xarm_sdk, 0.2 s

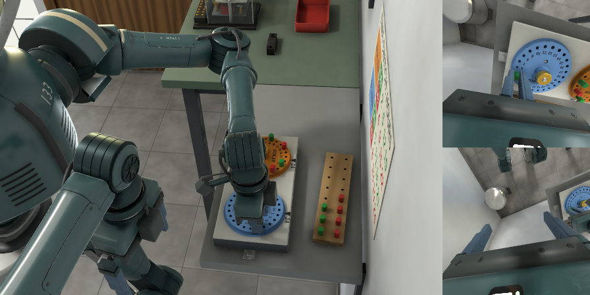R 344 -92 247, 0 0 -100, 0 100 0, 110. L 438 137 60, 6 1 -100, -19 98 0, 11. Base. Camera 653 -404 885, -31 62 -72, 93 36 -9
right.set_servo_cartesian([343.8, -92.0, 247.0, 180.0, 0.0, -180.0])
right.set_gripper_position(850)
left.set_servo_cartesian([438.0, 136.5, 59.7, -179.9, 3.5, -169.0])
left.set_gripper_position(84)
base.move(0.0, 0.0, 0.0)

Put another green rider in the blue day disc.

right.set_servo_cartesian([343.7, -92.2, 247.0, 180.0, 0.0, -180.0])
left.set_servo_cartesian([438.0, 136.6, 56.1, -179.9, 3.5, -169.0])
left.set_gripper_position(53)
base.move(-0.1, 0.0, 0.0)
